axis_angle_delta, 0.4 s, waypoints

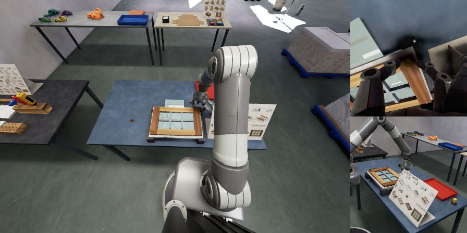R 612 99 922, 0 0 -100, -26 -96 0, 40, tips 0 -33 176, 30 124 157, 0 31 178, -30 125 157. Base. Head 11 57. Camera 9 170 1681, 53 11 -84, 19 -98 0

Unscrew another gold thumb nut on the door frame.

position: 0.0 0.0 -0.2; rotation: -0.07 -0.04 -1.00 0.7; gripper: 3.4; thumb: 0.0 0.5 0.0; index: 0.0 0.0 0.0; middle: 0.0 -0.5 0.0; ring: 0.0 0.1 0.0
head: -0.9 0.4
